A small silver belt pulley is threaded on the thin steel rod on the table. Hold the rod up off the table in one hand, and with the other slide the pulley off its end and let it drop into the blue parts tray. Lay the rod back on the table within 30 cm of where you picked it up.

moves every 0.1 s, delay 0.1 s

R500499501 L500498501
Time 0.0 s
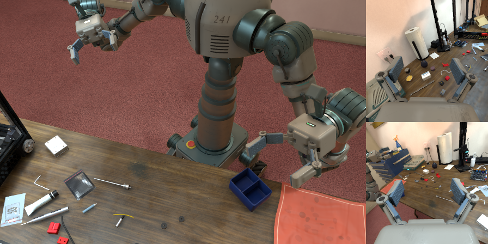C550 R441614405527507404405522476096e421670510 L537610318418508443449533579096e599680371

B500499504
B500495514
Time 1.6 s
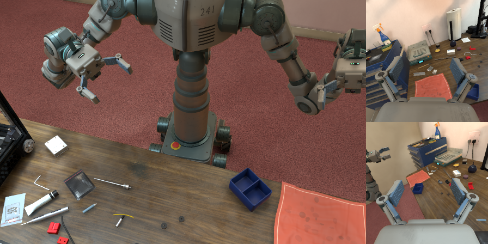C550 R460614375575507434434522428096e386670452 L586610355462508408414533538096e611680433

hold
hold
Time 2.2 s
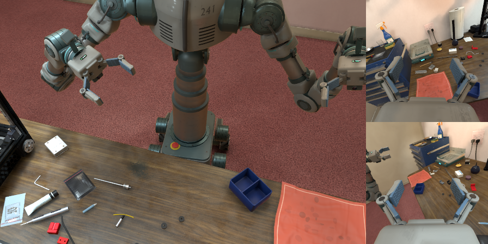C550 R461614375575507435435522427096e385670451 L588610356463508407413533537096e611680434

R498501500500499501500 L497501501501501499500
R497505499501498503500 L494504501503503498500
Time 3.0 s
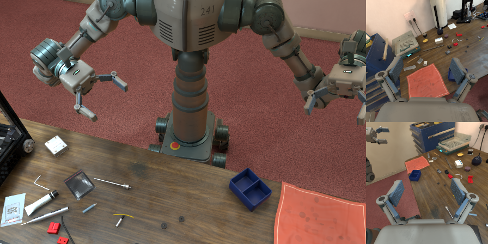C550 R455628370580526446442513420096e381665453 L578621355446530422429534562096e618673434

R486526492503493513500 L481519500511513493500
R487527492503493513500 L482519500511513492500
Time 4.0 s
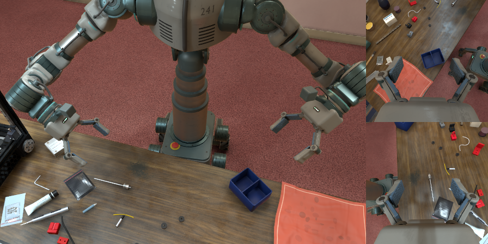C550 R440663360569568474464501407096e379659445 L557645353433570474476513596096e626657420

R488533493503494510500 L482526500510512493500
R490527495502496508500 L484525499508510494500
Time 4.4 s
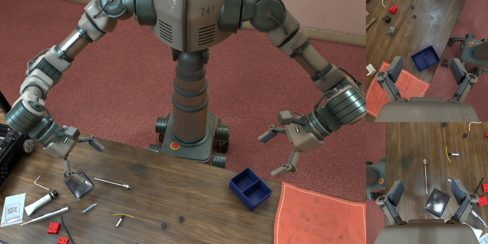C550 R436676357562576482471500404096e380659442 L550657352437578494492501600096e621657412

R499504500500499502500 L497504501501502499500
hold
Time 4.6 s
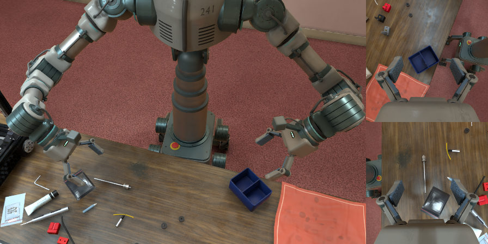C550 R436677357561577482472500404096e381659441 L549658352438578496494500600096e620657412

hold
hold
hold
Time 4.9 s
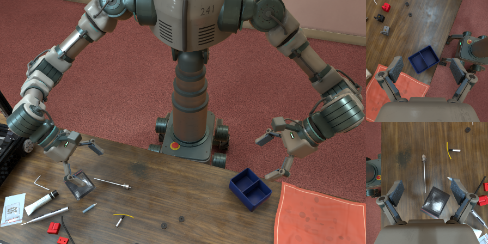C550 R436677357561577482472500404096e381659441 L550658352438578496494500600096e620657412

L500498502
R500497502 L500497502
hold
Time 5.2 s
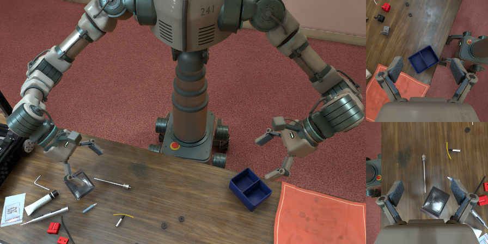C550 R436677357561577482472500404096e380659441 L550658353438578496494500600096e620657412

hold
hold
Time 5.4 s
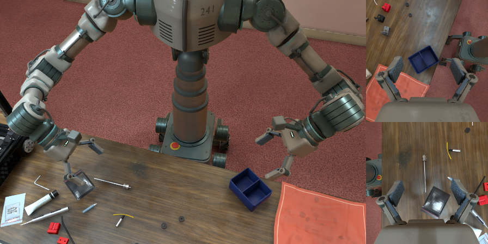C550 R436677357561577482472500404096e380659441 L550658353438578496494500600096e620657412

R502503501500500500460
R504509501500500500460
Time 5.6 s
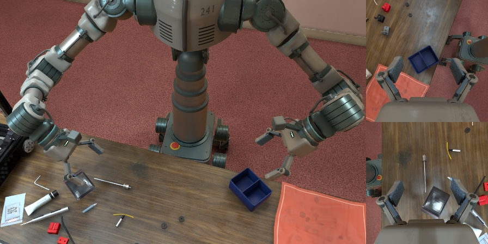C550 R436678357561577482472500404094e381659441 L550658353438578496494500600096e620657412

R507519502500500500460
R509526503500500500460e509514503
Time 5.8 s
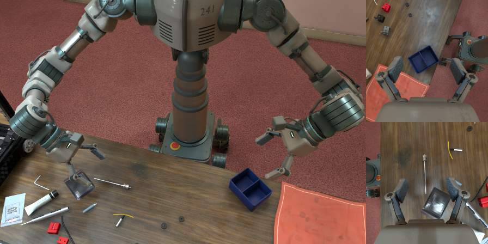C550 R437682358561577483472500404061e381661442 L550658353438578496494500600096e620657412

R508527502500500500468
R506523502
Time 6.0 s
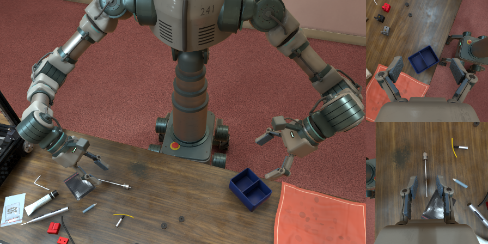C550 R439688358561577483472500404030e383664443 L550658353438578496494500600096e620657412

R503516502
R501510502
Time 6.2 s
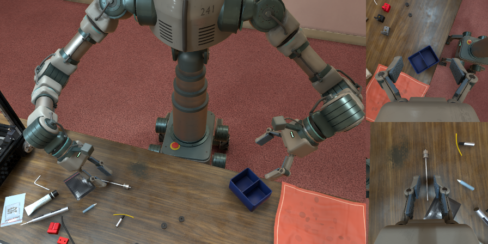C550 R440692358561577483473500404029e384665444 L550658353438578496494500600096e620657412

R500504501
hold
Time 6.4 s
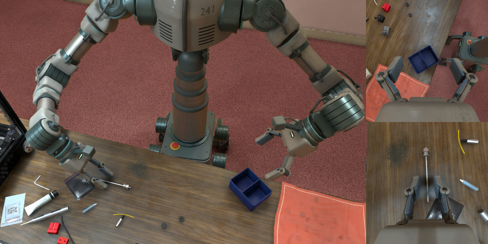C550 R440693358561577483472500404029e384665444 L550657353438578496494500600096e620657412

hold
R500500501500500500471
hold
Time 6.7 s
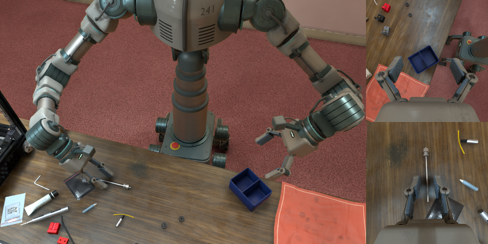C550 R440693358561577482472500404029e384665444 L550658353438578496494500600096e620657412

hold
hold
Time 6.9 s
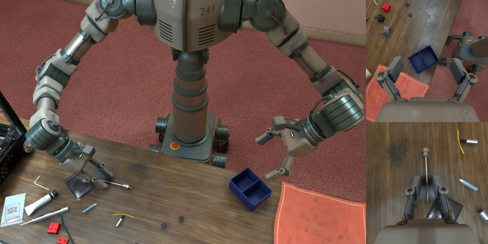C550 R440693358561577482472500404011e384666444 L550658353438578496494500600096e620657412

hold
hold
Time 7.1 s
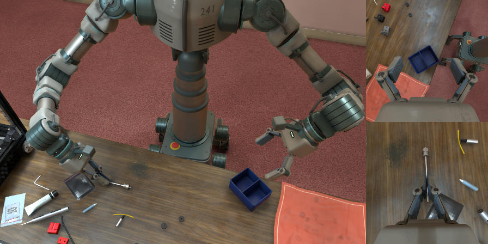C550 R440693358561577482472500404002e384666444 L550658353438578496494500600096e620657412

R501499501
R503494501
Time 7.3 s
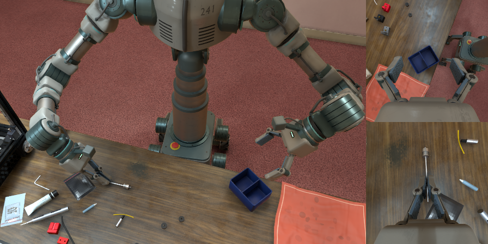C550 R440693358561577482472500404002e384666444 L550658353438578496494500600096e620657412

R506487501
R511477500
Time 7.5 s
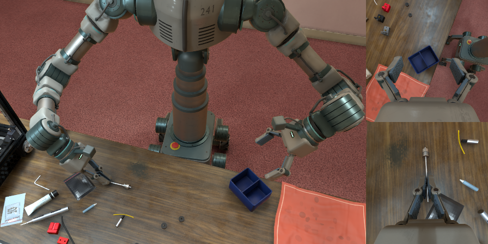C550 R441692358561577483472500404002e384665443 L550658353438578496494500600096e620657412

R516471499500499500500
R523471499500498500500
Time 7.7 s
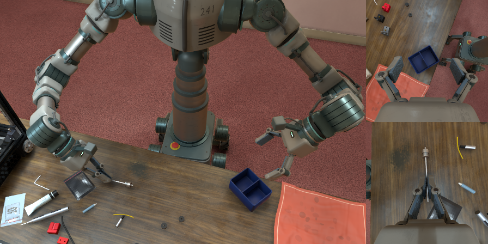C550 R444687358561577482472500404002e385664441 L550658353438578496494500600096e620657412

R531474499500497499500
R538482498500495499500
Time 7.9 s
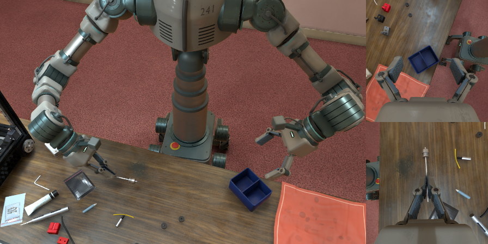C550 R449681357561577484474500403002e387663436 L550658353438578496494500600096e620657412

R544489498500494499500
R548495498500494499500e528508473
